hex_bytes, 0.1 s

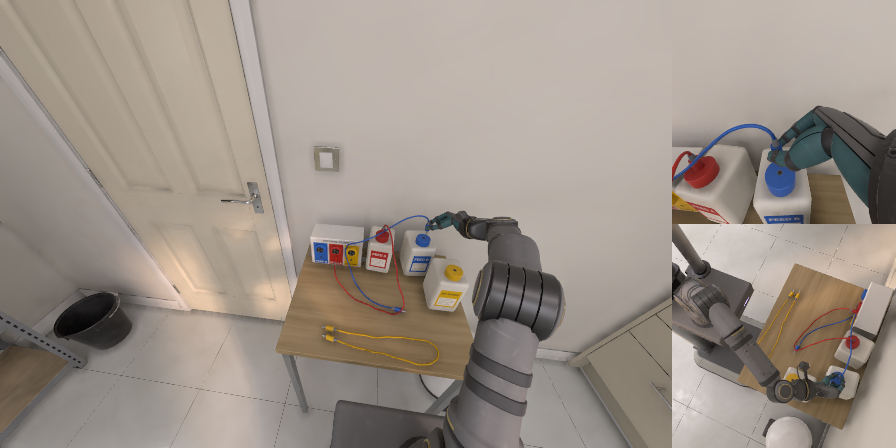R 313 472 583, -71 64 30, 38 -1 93, 3, tips 15 29 105, 13 51 106, 6 38 53. Base. Camera 699, 0 62 78, 100 0 0

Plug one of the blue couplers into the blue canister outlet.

800800800800800800FFF7EE8057FC800800800800800800800800800
